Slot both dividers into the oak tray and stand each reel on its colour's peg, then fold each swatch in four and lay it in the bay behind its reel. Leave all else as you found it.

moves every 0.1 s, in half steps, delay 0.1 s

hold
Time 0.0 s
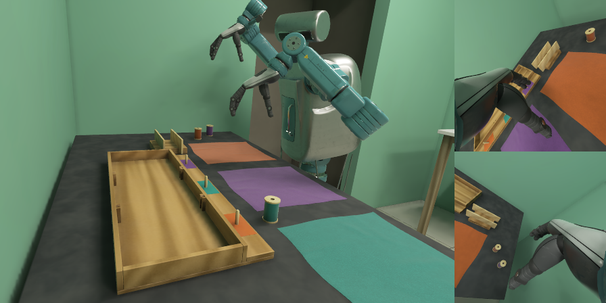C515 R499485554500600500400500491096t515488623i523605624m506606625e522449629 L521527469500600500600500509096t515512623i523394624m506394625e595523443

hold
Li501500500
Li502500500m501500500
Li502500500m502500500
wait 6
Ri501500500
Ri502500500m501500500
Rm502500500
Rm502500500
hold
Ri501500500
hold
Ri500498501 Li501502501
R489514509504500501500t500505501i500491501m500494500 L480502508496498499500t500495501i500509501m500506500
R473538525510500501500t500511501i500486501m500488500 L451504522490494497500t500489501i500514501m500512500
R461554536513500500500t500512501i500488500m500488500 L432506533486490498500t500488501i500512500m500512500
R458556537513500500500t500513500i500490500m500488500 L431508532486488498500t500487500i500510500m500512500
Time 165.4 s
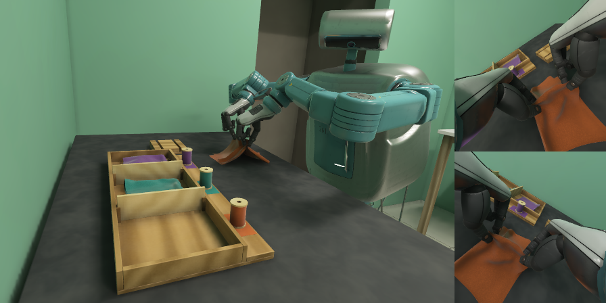C515 R509551491510596475408499461000t516530624i518545623m507544566e514523584 L517551472491597525595500533001t515472624i518456623m507456566e569516399

R500454500 L500454500
R500472500 L499472502
R500490500
hold
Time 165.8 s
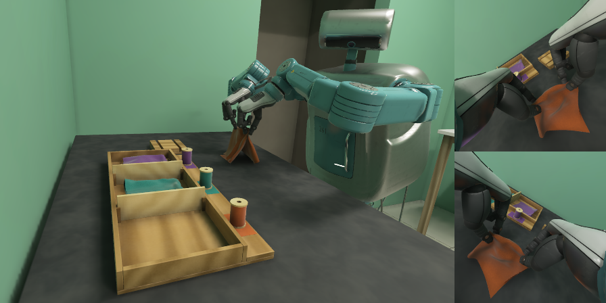C515 R509543491510596475408499461000t515530624i518545623m507544566e513518582 L517543472492597525595500532001t515472624i518456623m507456566e568511400

hold
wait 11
R500496500 L500494500
R500472500 L500472500
R498444499 L498444499e499462504
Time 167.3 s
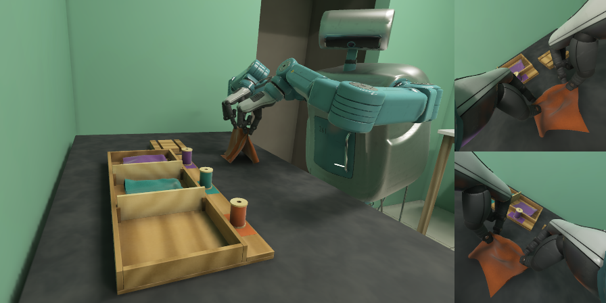C515 R509543491510596475408499461000t515530624i518545623m507544566e513518582 L517542472492597524595500533001t515472624i518456623m507456566e568511400

R495424496 L496424494
R487418487 L487418487499500502500
R464436467498500506500e488462467 L464436469498498508500
R441460449496498511500 L443458450496498511500
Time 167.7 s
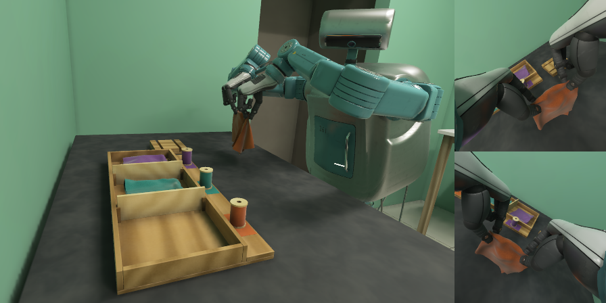C515 R508528490510596475408499461000t515530624i518545623m507544566e511511578 L515528470491597524595501533001t515472624i518456623m507456566e568502401

R430480439495498515500t500504499 L430480437496498513500
R426492436493498515500t500505499i501496498 L427492434493500515500e515504480
R423496435493500515500t500506499i501495498m500501499 L427498434493500515500t500497499i500502499e511504485
R423498433493500515500t500507499i501494498m500501498 L424496435495498515500t500496499i500504499m500500499e508508488
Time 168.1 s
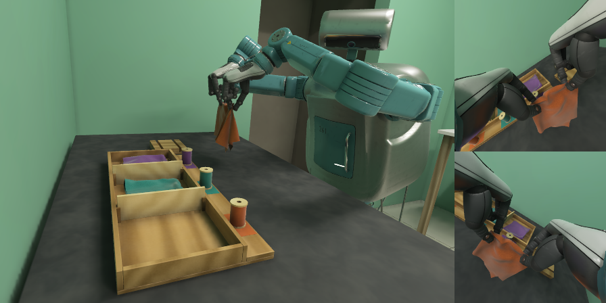C515 R494522477502596472409490460000t515531624i518545623m507544566e509508568 L501522458482596521594510533001t515472624i518456623m507456566e571501397

R423498433492498516500t500508498i501493497m500501498 L425498433495498515500t500495499i501504498m500500498e504512493
R423500433492498516500i501492497m500500498 L425498433495498515500t500494499i501506498e504510495
R424500435492500516500t501509498 L426498436494498517500t501492498i501506497m500499498
R423500435493500515500m500500499 L424498435495498515500m500499498
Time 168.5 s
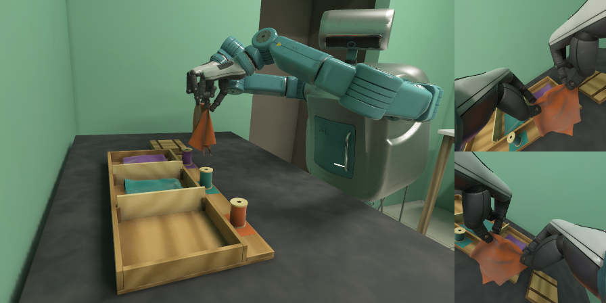C515 R477521463492594468411479459000t515531624i518544623m507545564e507509557 L484521444472595517592521534001t515472624i518458622m507456565e572503396

R423500433493498515500 L424498435493498515500
R425498433494498517500 L426498436493498515500
R430498439494500517500 L431498440495500515500
R439498448494500513500e512492443 L441498449496500513500
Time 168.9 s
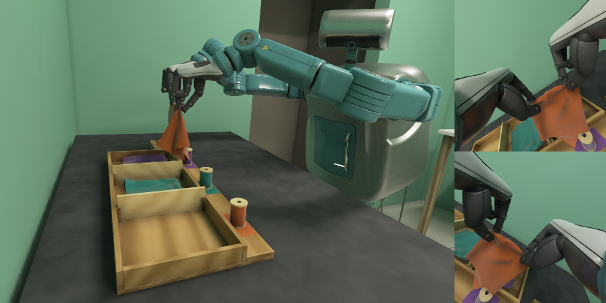C515 R460521449483592465414469459000t515531624i518544623m507545563e508509542 L468521430463592512589531534000t515471624i518456623m507455563e570505398

R464500469495500509500 L466500470497498510500
L488500492
R498502499t500508498i501494498 Lt500494499i501505498
Rt500504499i501497499 Lt500498499i500502499
